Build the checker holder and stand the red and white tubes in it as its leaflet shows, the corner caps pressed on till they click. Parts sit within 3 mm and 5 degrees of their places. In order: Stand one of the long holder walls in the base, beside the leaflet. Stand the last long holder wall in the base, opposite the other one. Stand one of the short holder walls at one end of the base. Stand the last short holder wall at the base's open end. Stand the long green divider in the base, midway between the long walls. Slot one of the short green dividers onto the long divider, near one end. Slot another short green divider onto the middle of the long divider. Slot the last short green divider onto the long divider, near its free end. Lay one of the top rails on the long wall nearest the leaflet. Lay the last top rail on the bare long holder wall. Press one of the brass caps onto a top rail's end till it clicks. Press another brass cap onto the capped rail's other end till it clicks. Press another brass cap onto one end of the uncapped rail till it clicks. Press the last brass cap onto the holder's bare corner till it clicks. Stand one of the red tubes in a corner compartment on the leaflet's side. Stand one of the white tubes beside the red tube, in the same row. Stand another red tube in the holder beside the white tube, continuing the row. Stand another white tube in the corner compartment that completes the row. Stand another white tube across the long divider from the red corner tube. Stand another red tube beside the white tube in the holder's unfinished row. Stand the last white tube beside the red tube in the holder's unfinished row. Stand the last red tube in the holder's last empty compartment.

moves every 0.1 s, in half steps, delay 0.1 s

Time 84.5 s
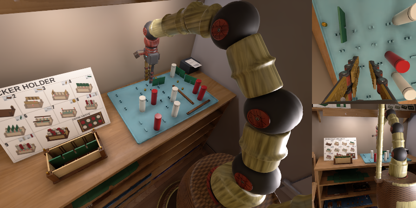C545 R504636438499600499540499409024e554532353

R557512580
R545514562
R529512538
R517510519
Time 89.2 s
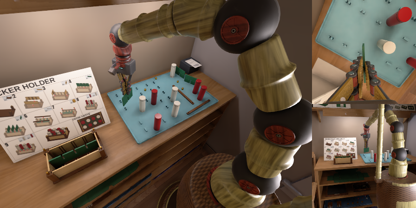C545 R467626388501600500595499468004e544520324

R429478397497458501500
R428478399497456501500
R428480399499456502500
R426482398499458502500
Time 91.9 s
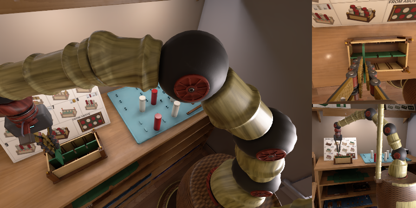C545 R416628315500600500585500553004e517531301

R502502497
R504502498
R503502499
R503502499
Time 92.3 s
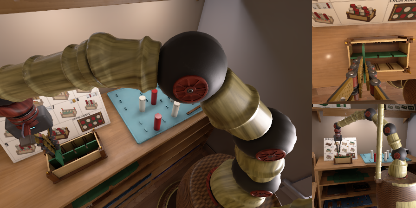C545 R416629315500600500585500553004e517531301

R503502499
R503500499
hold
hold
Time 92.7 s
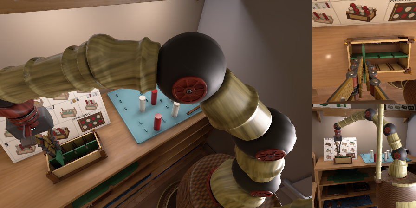C545 R415630315500600500585500553004e517531301

hold
R503498499
R503502499
R503508499
R503508499
R503508499
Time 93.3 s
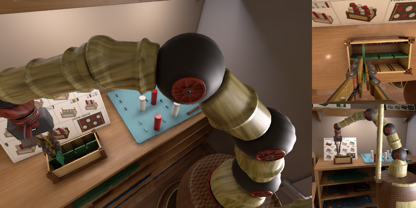C545 R415632315500600500585500553004e516532301

R503506499
R503508499
R503508499
R503508499
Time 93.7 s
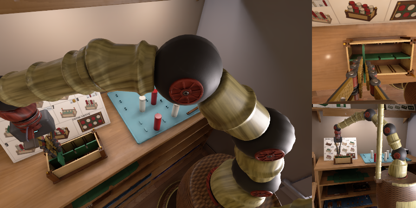C545 R415634315500600500585500553004e516533301

R503506499
R503508499
R503508499
R503508499
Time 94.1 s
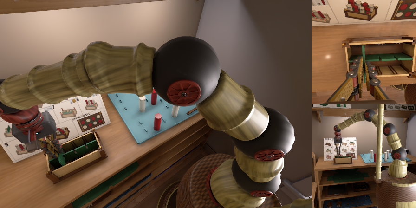C545 R415637315500600500585500553004e515533301

R503506499
R503508499
R503508499
R503508499
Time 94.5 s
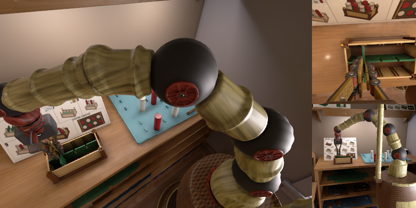C545 R415639315500600500585500553004e514534301

R503506499
R503506499
R503506499500500500510
R503504499500500500507
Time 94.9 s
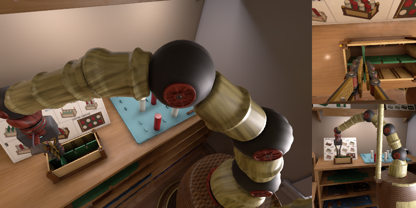C545 R416642315500600500585500553004e514535302

hold
hold
hold
hold
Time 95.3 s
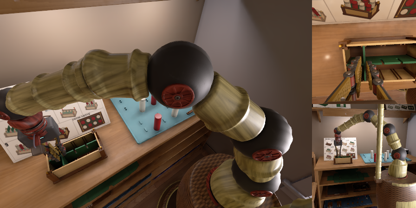C545 R415643315500600500585500553013e514535302

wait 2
R509486505499500502511
R518476513
R537470531
R557470548
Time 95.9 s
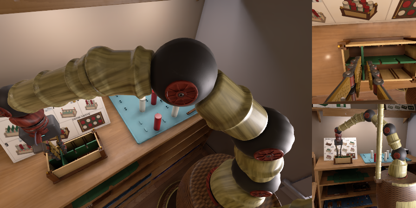C545 R418640317500600499585501553015e518532303

R575466566
R588464578501498498500
R594464584
R593464586501498498500
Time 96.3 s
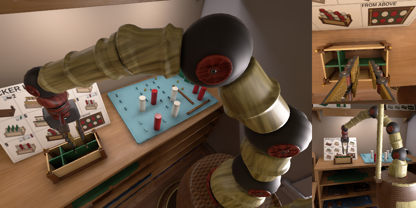C545 R434633333499600499585501553024e532523308

R593468586501498498500
R593470586501498498500
R593474586501496498500
R592476587
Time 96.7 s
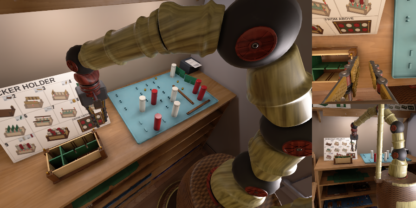C545 R454627352499600499584502555024e546517312

R593480590502498497500
R592484592
R591488594502498497500
R591490594501496498500
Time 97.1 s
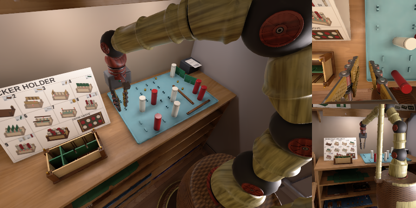C545 R473623372499600499583501556024e555515316

R591492594
R591494594504498498500
R590494595504498498500
R590494595501498498500
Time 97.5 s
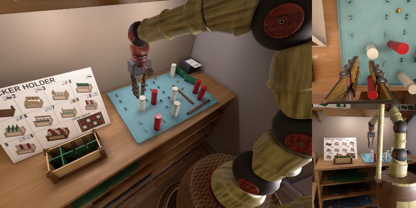C545 R492623393499600499582501558024e560515321

R590496595501496498500
R590496595
R590496595
R589496597502498497500
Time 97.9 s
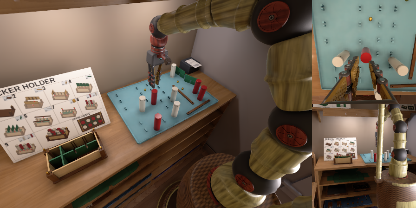C545 R511622414499600499581502559024e564517331

R585500600
R583502603503498499500
R579504605503496499500
R575504608
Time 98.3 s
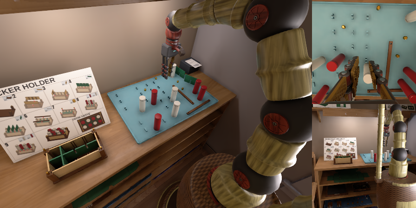C545 R529623436499600499580501561024e567522344

R570506609501498498500
R566510612501498498500
R562514614
R559516612504498498500
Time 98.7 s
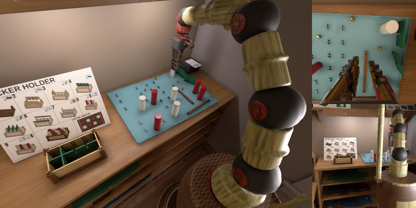C545 R544625460499600498578502562024e570534363

R555520607
R548526596503498499500
R538536574
R525540552
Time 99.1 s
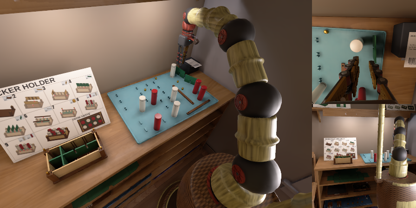C545 R555630482500600498578501563024e573551381

R512534526
R502524508
R498510499
hold
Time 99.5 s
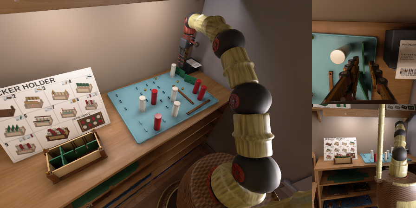C545 R558637488500600499578501563024e573555384

R499498497
hold
hold
hold
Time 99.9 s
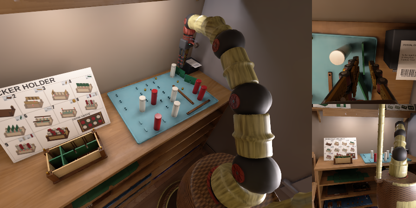C545 R558638488500600499578500563024e573555384

R498496496
R497496493
hold
hold
hold
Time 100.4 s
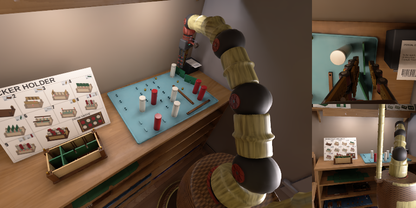C545 R557638488500600499578500563024e573555384

R498506499
R497518498
R497530498
R498532496
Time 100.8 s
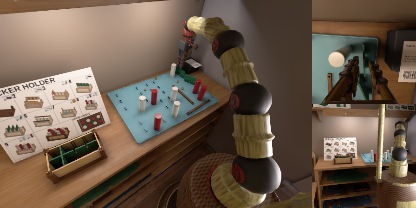C545 R557642488500600499578500563024e573556385

R500526496
R500514496500500500476
R499504497
hold
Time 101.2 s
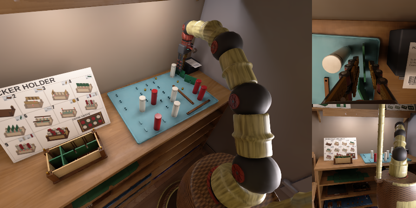C545 R557646488500600499578500563024e573558385

hold
hold
hold
R500496496
